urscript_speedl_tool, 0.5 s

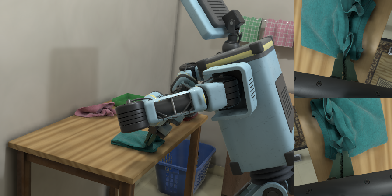R 108 609 1694, -45 89 -1, -83 -42 37, 3. L 56 610 1570, -31 89 34, 83 42 -36, 5. Base. Camera 1461, 2 26 97, 100 -8 0

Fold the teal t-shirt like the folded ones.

speedl(in_tool([-0.001, -0.002, 0.001, -0.01, 0.01, 0.00]), a=5) # right
rq_move(251) # right
speedl(in_tool([0.001, 0.002, 0.000, 0.01, -0.01, 0.01]), a=5) # left
rq_move(252) # left
set_base([0.000, 0.000, 0.000])
